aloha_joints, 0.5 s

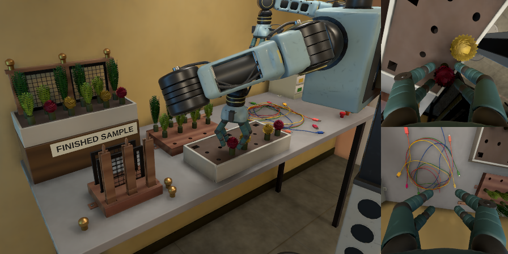R joints 100 60 -89 98 96 -99 -50, 483 -289 302, 0 0 -100, 0 100 0, 39, tips 19 -28 131, 19 27 131, -19 27 131, -19 -27 131. L joints 63 54 -90 135 -117 86 -78, 305 145 104, 0 0 -100, -94 -35 0, 33, tips 19 25 131, 19 -24 131, -19 -26 131, -19 26 131. Torso joints 756. Base. Camera -190 871 552, 63 -66 -41, -73 -69 0
[1.099, 0.941, -1.575, 2.353, -2.045, 1.495, -1.354, 0.30, 0.019, 0.025, 0.131, 0.019, -0.024, 0.131, -0.019, -0.026, 0.131, -0.019, 0.026, 0.131, 1.744, 1.039, -1.550, 1.719, 1.684, -1.727, -0.881, 0.35, 0.019, -0.028, 0.131, 0.019, 0.027, 0.131, -0.019, 0.027, 0.131, -0.019, -0.027, 0.131, 0.756, 0.000, 0.000, 0.000]

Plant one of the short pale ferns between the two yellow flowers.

[1.138, 0.949, -1.533, 2.386, -1.977, 1.537, -1.346, 0.35, 0.019, 0.027, 0.131, 0.019, -0.027, 0.131, -0.019, -0.028, 0.131, -0.019, 0.027, 0.131, 1.745, 1.039, -1.550, 1.719, 1.684, -1.727, -0.881, 0.35, 0.019, -0.028, 0.131, 0.019, 0.028, 0.131, -0.019, 0.028, 0.131, -0.019, -0.028, 0.131, 0.757, 0.000, 0.000, 0.000]
